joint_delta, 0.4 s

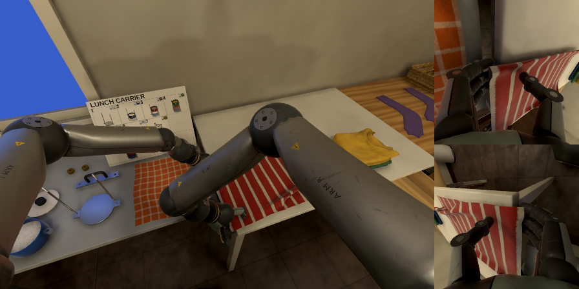R joints 89 -19 -132 91 -83 -1 91, 400 -55 826, 18 -53 -83, -30 78 -56, 45, tips 0 -32 145, 23 30 147, 0 31 147, -23 30 146. L joints 81 28 -115 83 -27 4 -103, 605 22 828, 19 -52 -83, 30 -77 56, 44, tips 0 32 144, 23 -30 147, 0 -30 147, -23 -30 147. Torso joints 782. Base. Head 2 47. Camera 136 4 1508, 68 2 -73, 3 -100 0

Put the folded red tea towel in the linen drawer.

R525501503525510514511487t500506500i500493500m500492500r500494500 L505509504515501492505489t500495501i500506500m500506500r500507500 T497
